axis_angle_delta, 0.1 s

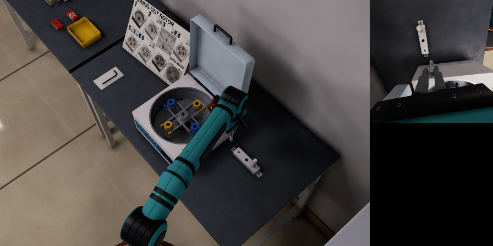R 472 513 221, 1 0 -100, -77 -64 -1, 14. Base. Camera 286 -316 1709, 0 51 -86, 99 -9 -5

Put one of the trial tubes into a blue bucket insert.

position: -6.5 3.7 2.2; rotation: 0.35 0.93 0.11 0.3; gripper: 0.0
base: 0.0 0.0 0.0
